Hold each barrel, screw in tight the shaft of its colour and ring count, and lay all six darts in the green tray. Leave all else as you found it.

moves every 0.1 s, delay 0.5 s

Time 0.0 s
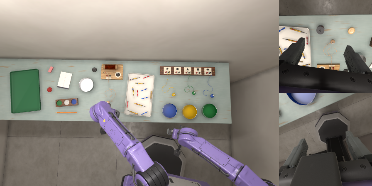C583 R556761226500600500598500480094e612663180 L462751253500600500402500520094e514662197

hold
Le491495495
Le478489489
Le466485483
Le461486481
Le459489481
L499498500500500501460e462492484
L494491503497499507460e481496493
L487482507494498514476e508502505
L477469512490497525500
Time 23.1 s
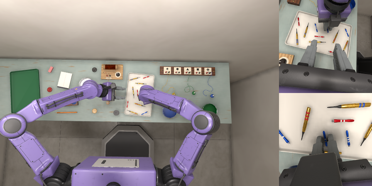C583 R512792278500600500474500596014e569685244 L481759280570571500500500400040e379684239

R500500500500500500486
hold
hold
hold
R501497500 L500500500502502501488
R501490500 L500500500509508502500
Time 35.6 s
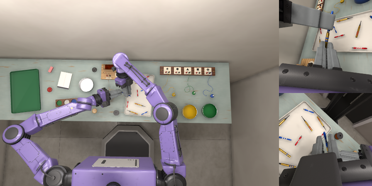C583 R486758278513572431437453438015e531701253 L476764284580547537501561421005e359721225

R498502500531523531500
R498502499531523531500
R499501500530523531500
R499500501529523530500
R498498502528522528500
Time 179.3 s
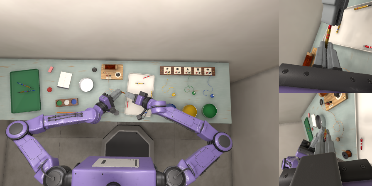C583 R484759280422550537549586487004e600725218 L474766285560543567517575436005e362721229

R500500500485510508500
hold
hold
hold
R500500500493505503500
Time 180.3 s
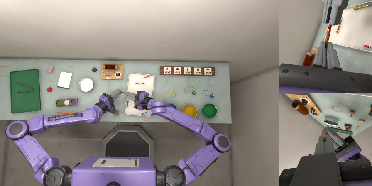C583 R484759280422550538482540410004e600729217 L474766285560543567517575436005e362721229

hold
R500500500519488490510e500501500
R500500500539475481508
R500500500551467475500
R500500500553466474500
R500500499553466473500e501496501
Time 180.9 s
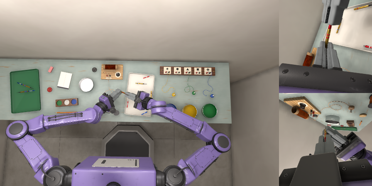C583 R484759280422550537474528408004e600729217 L474766285560543567517575436005e362721229

R500500499549468475500
R500500500533479483500
R500500500516490492500
hold
hold
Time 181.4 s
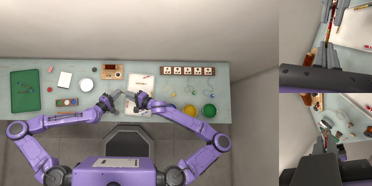C583 R484759280422550538518576438012e600727217 L474766285560543567517575436005e362721229

hold
R500500500499500501488
hold
hold
hold
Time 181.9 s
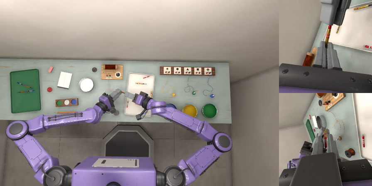C583 R484759280422550538550586489012e600726217 L474766285560543567517575436005e362721229

R500500500491506504500
R500500500474517513500
R500500500459526520500
R500500500453531523500e499507498
R500500500458527521500
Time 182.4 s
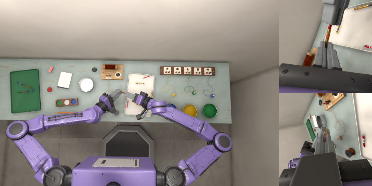C583 R484759280422549537549586488004e600726217 L474766285560543567517575436005e362721229

R500500500469520516500
R500500500479514511500
R500500500483511508500
R500500500484510508500
R499500500484510508500
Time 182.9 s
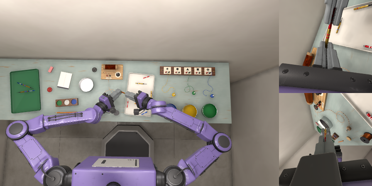C583 R484759280422550538515573434004e600727217 L474766285560543567517575436005e362721229

R500500500487509507500
hold
hold
hold
R500500500500500500512
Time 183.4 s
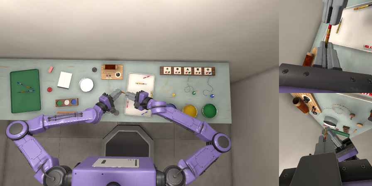C583 R484759280422550537487546412004e600728217 L474766285560543567517575436005e362721229

hold
hold
hold
R500499500 L499500500
R503497498 L495503502
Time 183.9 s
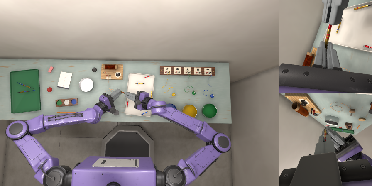C583 R484759280422549538480537409004e600729217 L474766285560543567517575436005e362721229

R507495496501499499512 L489505504499500500500
R510494494506495494500e506493493 L477505506494499503500
R511495494512490487500e505493495 L465501505489498507500
R509499494520482479500 L451496502485497510500
R507503493525476473500 L440492499483497510500
R507506492528471470500e498494507 L433492497484497509500e474473456
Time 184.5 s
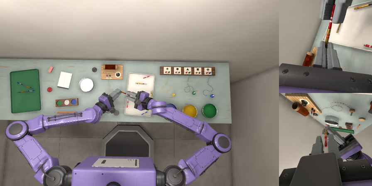C583 R485759280422550538480537409016e600728216 L473767286560543567517575436005e362721228

R508506491528468470500e498498505 L431494496486498508500e476487451
R510507490527466471500e498493507 L431497496487498508500e479498452
R511509488525464471500e499491507 L431498497488498507500
R513510487523463472500e499492506 L432500497489498507500
R513510485522461472500e499493505 L431500497490498506500
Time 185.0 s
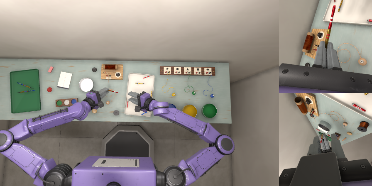C583 R489758277427559535509559420028e602725215 L456766287553560560513565425005e354709219

R514511484520459473500e498496505 L430502496490498506500
R515511484518458474500 L430502496490498506500
R515511484516457475500 L430503497491498507500
R515512484514456476500 L430503497491498507500
R515513483512455477500e498500505 L430504497491498507500
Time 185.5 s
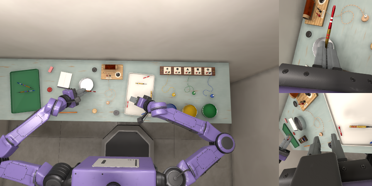C583 R495762271443578527576562481028e601722218 L420764285542577547509548413005e345707196

R515513484511454478500e496501506 L430505497490498507500
R515513484509453480500e494503506 L430506497490497507500
R514514485506452480500e495503508 L430506497491497508500
R513514486504451481500 L430507497491497508500
R512514488502451482500 L429509496490497509500
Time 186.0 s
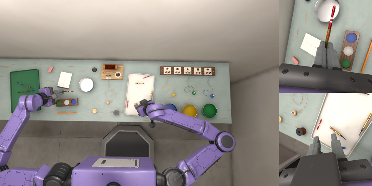C583 R502767264462591519581523554028e600719220 L387765283533587537508536407005e344711184

R511514490500451484500e489503513 L429511496489497509500
R509514491498452485500e489507513 L430513496489497510500
R507514493498461488500 L432516496487496511500
R505512496498473492500 L435520496486496512500
R502508498499486496500 L448521496488496511500
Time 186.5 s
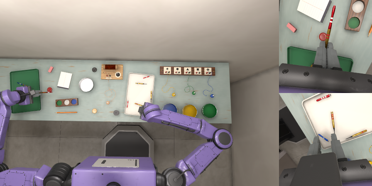C583 R509774257482598508520495598028e598720223 L354768281522594525509523403005e344711183

L464520497492497509500
L481513498496499506500
L492506499
hold
hold
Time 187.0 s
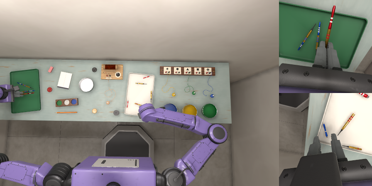C583 R512780253499600500458499591028e593722228 L323776279507600506513505401005e345707195

hold
R500502500500500500482 L501508500499499500500
R500504500 L501517501
R500508501499500500500 L501525501499500500500
R500511502 L501527501
R500514502 L501521501
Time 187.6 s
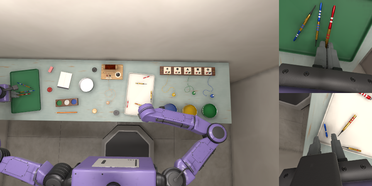C583 R512780253500600500456499590028e593723229 L316780278500600501514501401005e347707202

R500516501 L500512500
R501518500 L500504500
R501518500e499511497
R500513500
R500508500
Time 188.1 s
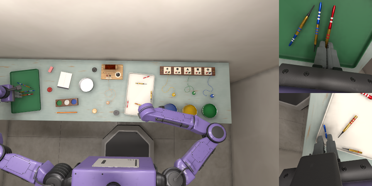C583 R512783254500600500456500590010e592724229 L316788279500600499514499401005e348708206

R500504501
hold
hold
hold
hold
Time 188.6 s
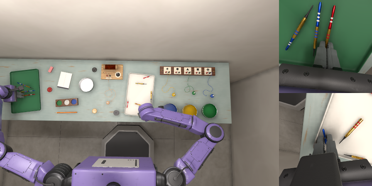C583 R512791254500600499456501590010e592728228 L316792279500600500514500401005e348709206

R500500500500500500490 L500500500500500500510
L500500500500500500507
hold
hold
R500495499 L501496500500500500515
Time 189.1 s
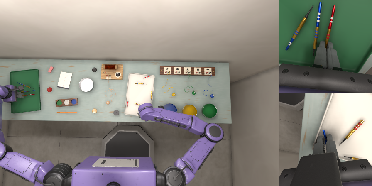C583 R512792254500600500456500590010e592728228 L316792279500600500514500401005e348709206

R501487499500499500500 L503487500
R504475499499492500500 L512477501500497500500
R507463497496479501500e507484498 L526467502500491500500
R511455496494466503500e510483494 L542465504500481500500
R515452494492455505500e511484491 L555469505500471500500
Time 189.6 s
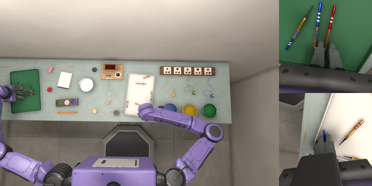C583 R512792254500600500456500590005e592728228 L316792279500600500514500401012e348709206

R519451493492450506500e512483489 L563477506499466500500
R521449493492447508500e512483488 L566483506499466500500
R522449493493447510500 L567487506499468500500
R523449492493447511500 L568489507500470500500
R523451492493448513500 L569491506500472499500
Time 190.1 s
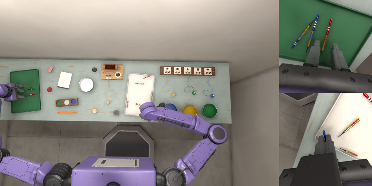C583 R514779253499600496436502577005e594722227 L325781280500600500525500403027e346707201

R522455492493448514500e506489491 L569492506500474499500e506498519
R519461493494448516500e504493494 L568493507500475499500e509498525
R516467494494448518500e502496497 L568495507500475500500e511495527
R513475496495454517500e501493499 L568496507500475500500
R509484497496463515500e499493500 L569497506500476499500
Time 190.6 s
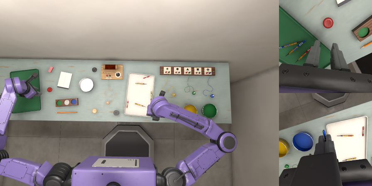C583 R523757251495598483401497512005e600714221 L352773283500600499567500426027e346705201

R505491498497476510500 L569497506500476499500
R501496499499488505500 L569498506500477499500
L568499507500477500500
R500500500500499500500 L568500507500477499500
L568500507500476499500
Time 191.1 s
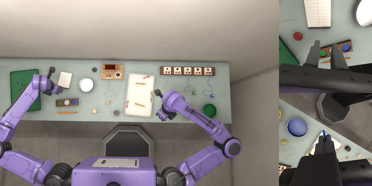C583 R533737247491594466434469432005e602710218 L387769287499600500594501465027e351703213

L569500507501476499500
L568501507501476500500e544507535
L568502507501476500500
L568503507500475499500
L568504507500474499500
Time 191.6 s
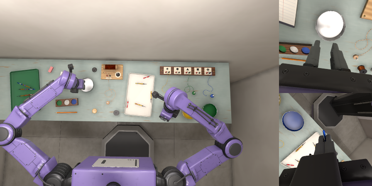C583 R534735247490592462453462420005e602709218 L420768290500600499600500502027e363701231

L568506507501473499500
L568506507501472500500
L568508507501469500500
L568509507501466499500
L566513507501462499500
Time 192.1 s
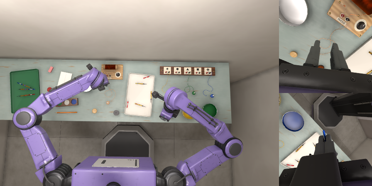C583 R534735247491592462453462420005e602709218 L452769294500600499591501541027e384703247

L562517507501458499500
L550519506501459500500
L535519504501467500500
L519514503501478500500
L507508503
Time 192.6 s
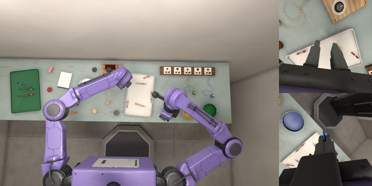C583 R534735247491592462453462420005e602709218 L481772297500600499566501575027e413708255

hold
hold
hold
hold
hold
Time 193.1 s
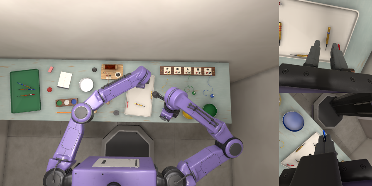C583 R534735247490592462453462420005e602709218 L506780299500600499509501600027e438715251

L500503501500500500487
L500507501
L501515501
L501520502
L501522501
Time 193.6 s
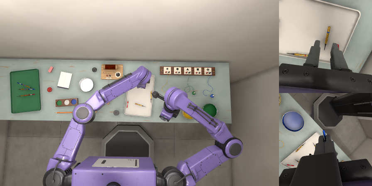C583 R534735247490592462453462420005e602709218 L506781300500600500507500600027e439716251

L501519501
L500514500
L500508500
hold
L500501500
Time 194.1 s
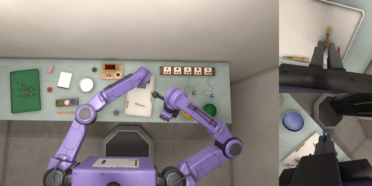C583 R534735247490592462453462420005e602709218 L506787300500600500507500600014e441718250

hold
hold
L500500500501500500485
hold
hold
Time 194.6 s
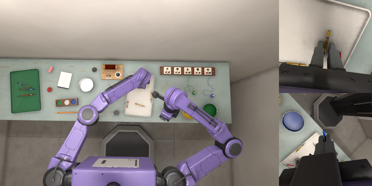C583 R534735247490592462453462420005e602709218 L507792301500600500507500600014e443721249

hold
L500495500
L499486499
L497475498500505499500
L493466495501515497500
L490464493503527495500
L487469491505540493500
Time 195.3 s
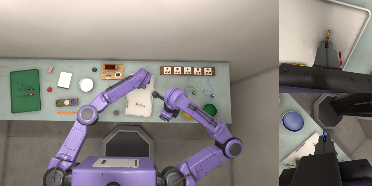C583 R534735247490592462453462420005e602709218 L507792301500600501507499600005e442721249

L485476490506548492500
L484481488508552493500
L482483486511552493500
L480485484513551494500
L478486483514551494500
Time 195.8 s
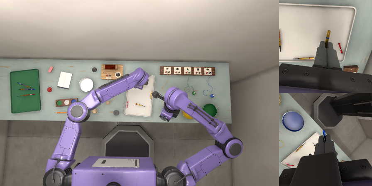C583 R534735247490592462453462420005e602709218 L504779299505600504530495595005e432715253

L477488482516551495500
L477490482518550496500
L477492482519549497500e454499486
R497502500498500498500 L478493481521548498500e457501484
R491504502494500494500 L478495481523548498500
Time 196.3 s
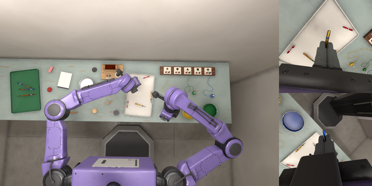C583 R534735247490592462453462420005e602709218 L496770292521597510589477540005e409711254

R481509506491500491500e481488529 L479496481524547499500e474499488
R470513510489500490500e471484538 L480498483526546500500
R463517513490500490500e463486542 L482498483527545500500
R460518514491500491500e458495542 L484499484529545500500
R459520513493500492500 L487500484530544501500
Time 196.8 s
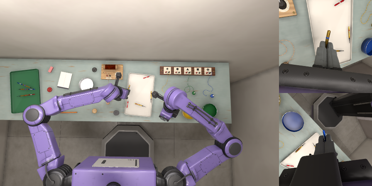C583 R533735247492592461453462421005e602709218 L485765284537591516585473455005e387710249

R458520513493500492500 L490501485532542502500
R458520514493500492500e450497531 L494502486529535502500
R458520515493500493500e448497527 L498504487521525502500
R459520515495500494500e447501523 L501504490513515501500
R459520515496500495500
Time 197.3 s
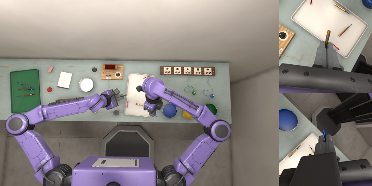C583 R518742252507584446446457427005e588703235 L477764275552583522529508405005e371709238

R463519514497500496500e452505513
R470516512e462504508
R481511507e477502504
R491505503
hold
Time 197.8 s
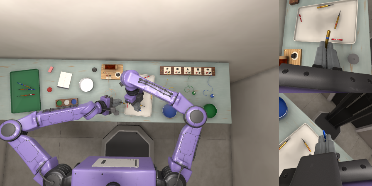C583 R499752258517575437441457432005e564703249 L475766270560575526486543411005e363709231

hold
hold
R496502501500499501500
R494503502
R494503503500499501500
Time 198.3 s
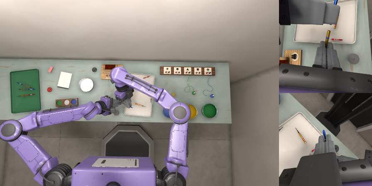C583 R488757262520574435440457433005e548704253 L475766269560575526485543411005e363709231

R496502502
R498502501
R498502501
hold
R498501501499501500500
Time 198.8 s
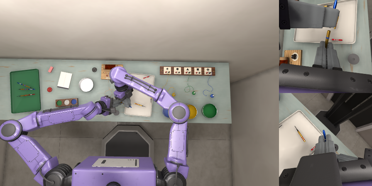C583 R487758263519574436441456432005e547705253 L475766269560575526485543411005e363709231

R498501501494504503500 L500500499500501500500
R498501500488508507500
R499500500484511509500
R500500500483511509500
R500500500483511509500
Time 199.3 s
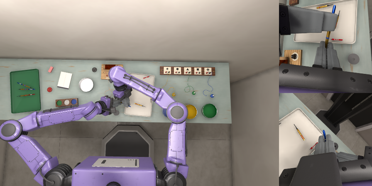C583 R486759264519574435441456432005e545705253 L475766270560575527485543411005e363709231

R499500500483511509500
R499499500483512509500
R499499501484511508500
R501499500489507505500
R503498499
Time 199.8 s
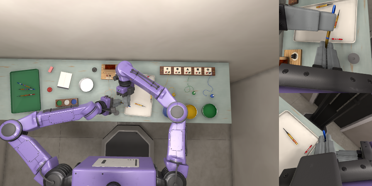C583 R486759263505561421439439450005e546709253 L475766270560576526485543411005e363709231

R502498499499501501500
hold
L499500500
hold
hold
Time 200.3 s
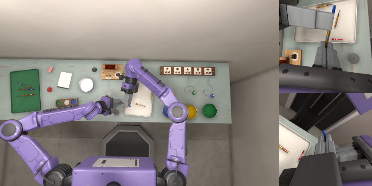C583 R486758263484537409441422479005e548715253 L475766270560576526485543411005e363709231

Re500506500
Re504514497
Re503521497
Re503521496
Re501519496
Re500515497
hold
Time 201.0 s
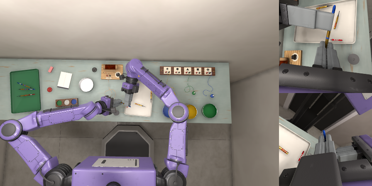C583 R486758263483537409442422479005e549716253 L475766269560575526485543411005e363709231

hold
hold
R500500500500500500510
R500500500500501500500
R499500500504506501500e514505496
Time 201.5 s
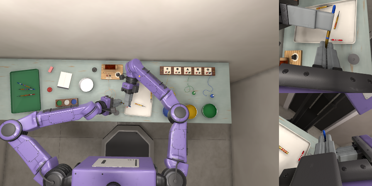C583 R486758263483537409442421479005e550725251 L475766269560575526485543411005e363709231

R498501500510514503500e532512490
R497502500518523506500
R498503500524531508500
R498502501528536509500
R499501500530539510500
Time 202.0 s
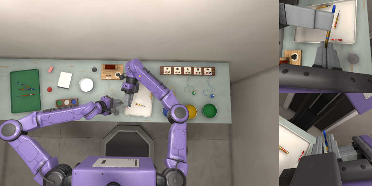C583 R486758263482537409442422479015e550726251 L475766269560575526485543411005e363709231

R499501500530539510500e562514441
R499501500529539510500e559497441
R499500501528536510500
R500499501526534509500e539485452
R500498502523529508500
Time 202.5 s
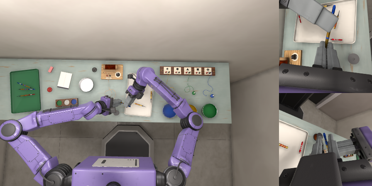C583 R485759263448556436441422479015e572736240 L475766269560575526485543411005e363709231

R499497502519524508500
R498497501521511503500
R499498500528494494500
R500500500535482486500
R500501500537477482500
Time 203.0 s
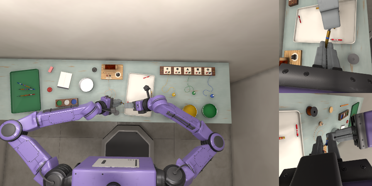C583 R485760264421560507440423480015e598737214 L475766269560575526484543411005e363709231

R500500500538475482500
R500500500538475481500
R500500500531480485500
R500500500517489492500
hold
